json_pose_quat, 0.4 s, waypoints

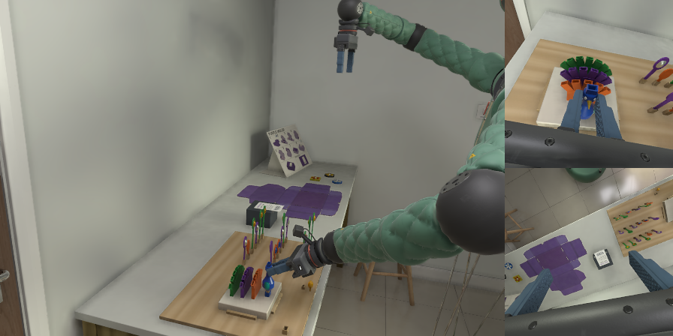R 633 -107 663, 0 0 -100, 0 100 0, 110. L 618 464 121, 84 10 -53, 12 -99 0, 19. Camera 198 1366 688, 46 -84 -26, -87 -49 3
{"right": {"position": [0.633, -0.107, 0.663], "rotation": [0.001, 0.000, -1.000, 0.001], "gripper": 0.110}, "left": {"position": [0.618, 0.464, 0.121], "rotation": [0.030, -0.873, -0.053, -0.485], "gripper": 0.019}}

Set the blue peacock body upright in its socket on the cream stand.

{"right": {"position": [0.633, -0.107, 0.664], "rotation": [0.001, 0.000, -1.000, 0.000]}, "left": {"position": [0.618, 0.464, 0.114], "gripper": 0.034}}
